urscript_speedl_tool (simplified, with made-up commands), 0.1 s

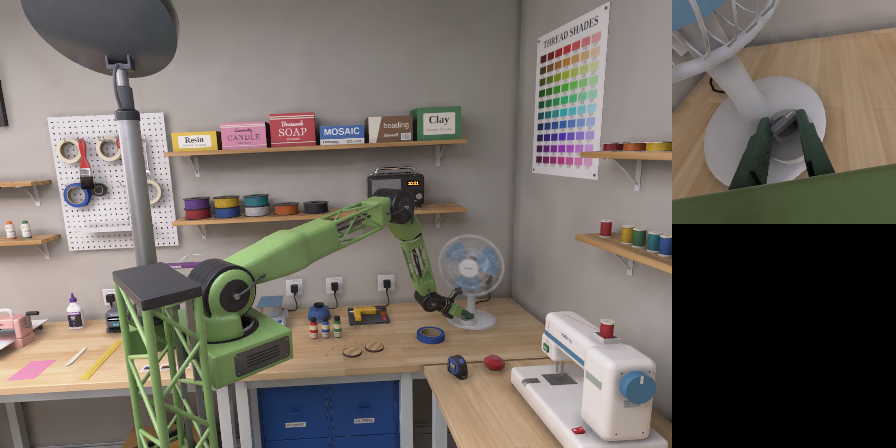R 549 733 1672, 83 47 31, 35 -1 -94, 31. Base. Camera 782, -1 18 98, 100 4 0

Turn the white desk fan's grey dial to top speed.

speedl(in_tool([0.014, 0.009, 0.004, -0.64, -0.01, 0.34]), a=5)
rq_move(254)
set_base([0.000, 0.000, 0.00])
